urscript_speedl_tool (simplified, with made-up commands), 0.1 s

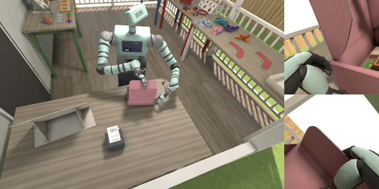R 74 811 703, 24 69 -68, 23 -72 -65, 67, tips 13 -2 105, 18 75 106, 3 79 106. L 199 993 698, -53 85 -5, 35 27 90, 44, tips 12 -11 105, 18 -68 106, 4 -68 105. Base. Camera 1839, 6 79 61, 100 -7 0

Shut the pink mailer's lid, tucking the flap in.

right: speedl(in_tool([0.012, 0.036, -0.090, 0.67, 0.00, -0.01]), a=5)
right: rq_move(35)
right: set_thumb([0.000, 0.000, 0.000])
right: set_index([0.000, 0.026, -0.008])
right: set_middle([0.000, 0.012, -0.012])
left: speedl(in_tool([0.000, 0.000, 0.000, 0.00, 0.00, 0.00]), a=5)
left: rq_move(116)
left: set_thumb([0.000, 0.000, 0.000])
left: set_index([0.000, 0.000, 0.000])
left: set_middle([0.000, 0.000, 0.000])
set_base([0.000, 0.000, 0.00])
